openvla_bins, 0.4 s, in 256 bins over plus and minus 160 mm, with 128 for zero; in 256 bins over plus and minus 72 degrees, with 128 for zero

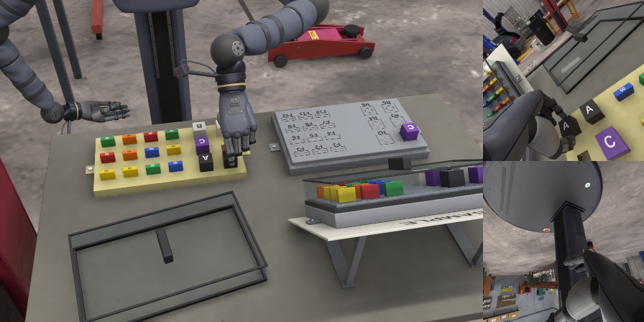R -413 -176 1685, 97 -25 -3, 7 14 99, 96, tips 15 -12 123, 21 106 124, 4 106 125, -13 107 122, -28 104 102. L -25 -17 1088, 0 74 68, -18 -67 72, 19, tips 15 -23 124, 16 -70 126, 6 -43 74, -10 -40 66, -22 -39 60. Base. Camera 1666, 0 -71 -70

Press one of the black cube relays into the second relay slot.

128 128 128 128 128 128 255 128 128 128 128 128 128 128 128 128 128 128 128 128 128 128 128 130 130 128 128 128 30 128 124 128 127 132 128 128 128 128 128 128 128 128 128 128 128 128 128
